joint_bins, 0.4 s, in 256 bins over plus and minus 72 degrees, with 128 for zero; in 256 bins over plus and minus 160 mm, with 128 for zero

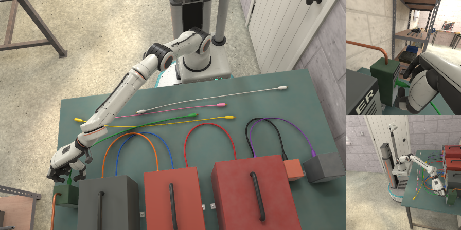R joints 44 50 43 -36 41 59, 716 -665 924, 50 -16 -85, -3 -98 17, 18, tips 24 39 155, 24 95 156, 8 62 104, -14 58 91, -30 55 81. Torso joints 310. Base. Camera 963 -173 2021, -40 -1 -92, 13 99 -7

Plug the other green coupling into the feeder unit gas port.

126 107 150 136 135 98 35 128 128 128 128 128 128 128 128 128 128 128 130 128 128 130 128 128 128 128
